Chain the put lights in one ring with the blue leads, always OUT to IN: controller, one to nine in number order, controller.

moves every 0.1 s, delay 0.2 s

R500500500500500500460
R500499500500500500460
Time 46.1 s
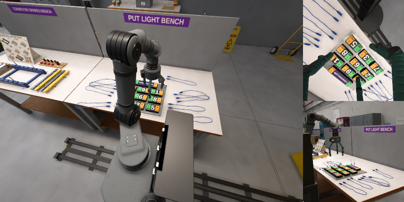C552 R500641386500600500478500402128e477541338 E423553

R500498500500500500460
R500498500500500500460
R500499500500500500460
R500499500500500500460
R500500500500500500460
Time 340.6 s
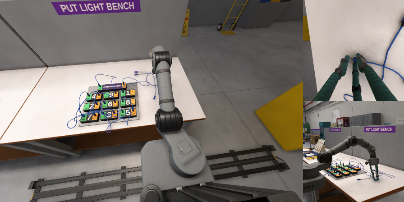C555 R531674422534594495440517422029e510581372 E492555

R499499500
R498494500
R496485501
R493473501500500499500
R491464501500498496500
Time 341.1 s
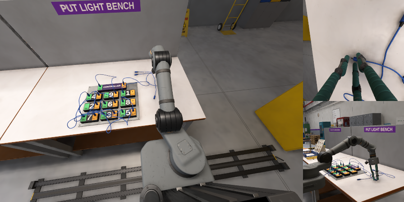C555 R530671422534594495440517422030e510579371 E492555

R488457501501497493500
R486462500501495488500
R485474499500493482500
R483486499500491477500
R482495500501490473500
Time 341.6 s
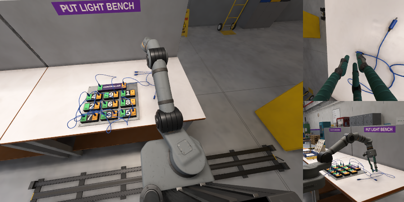C555 R524652422550587499450528418030e500575367 E492555

R481503500501490472500
R481509500500491473500
R482517500499492477500
R482527501499494482500
R485529500500496487500
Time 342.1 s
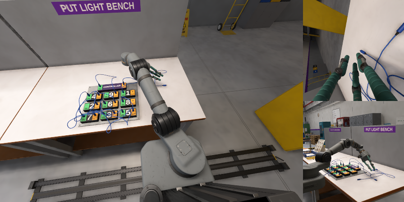C555 R514654422583555511482544412030e479593365 E492555

R489523500500498492500
R494513500
R499506500500499499500
hold
hold
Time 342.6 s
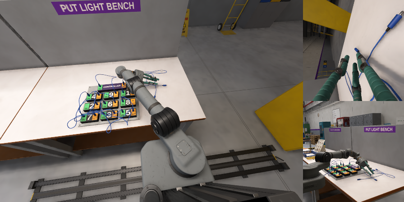C555 R509664422589544514492545411030e473615363 E492555

hold
hold
R505501500500498500500e496482496
R512503499500495500500
R520506497500490500500e498461488
R528510497500487501500
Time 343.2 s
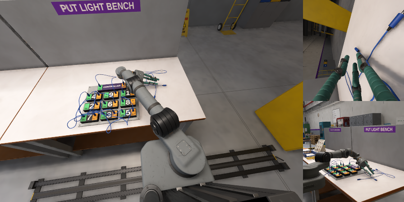C555 R511665422589543516494545411030e472608362 E492555

R527513495499488501500
R523513496499490501500
R516512499500494501500
R509509501
R505507502
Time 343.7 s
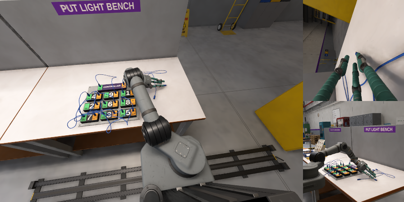C555 R522670420584544532511545411030e475595358 E492555

R503505502499500500500
hold
hold
hold
R501503500501499500477
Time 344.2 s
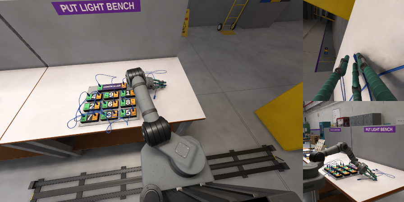C555 R525673421583544534512545411029e477596359 E492555

R502504499
hold
hold
hold
hold
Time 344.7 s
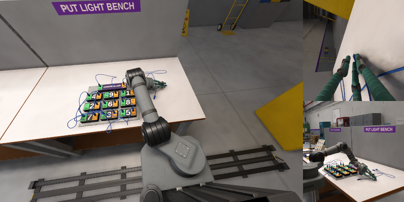C555 R526674420583544535513545412018e477596359 E492555

R501498501
R500492500500501501500
R497478498503504504500
R493466495506509507500
R489454492509514512500
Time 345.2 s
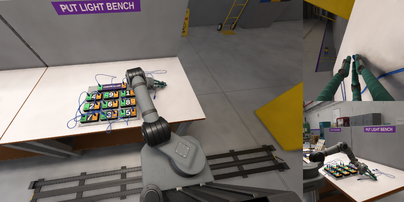C555 R525671420583545534511546412016e477592357 E492555

R486448490512518516500
R482450486513521519500
R478458483514522520500
R472473479515523520500
R467486474516524521500
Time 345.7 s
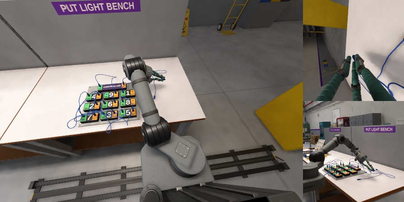C555 R518646415576562521472561426016e480572349 E492555

R463495472517525522500
R461498470517525522500e498482470
R461499470516524522500e498483467
R461500470516524523500
R462500470517524523500
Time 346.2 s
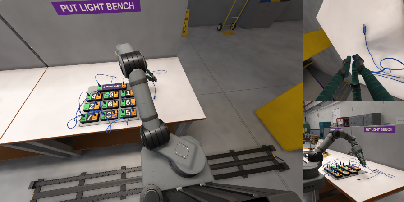C555 R499641400554583514423555470016e479561335 E492555

R462500470517524522500
R462499470516524522500
R462500470516524522500
R464503471516524522500
R466507473515522520500
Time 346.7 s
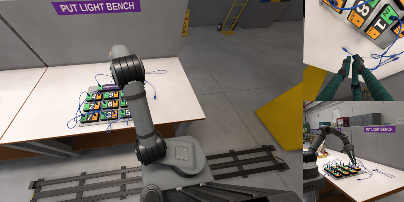C555 R478641384524594526404518522016e481551311 E492555

R472516479512518516500
R480523485509514512500
R488522491506509508500
R493516495503504505500e498500499
R497508497
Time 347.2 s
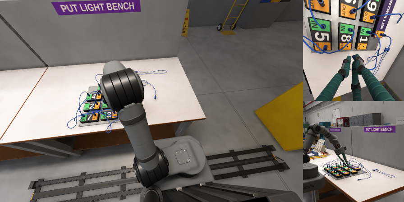C555 R463648373507591542417482553016e480551296 E492555

R499503500500501501500
hold
hold
hold
hold
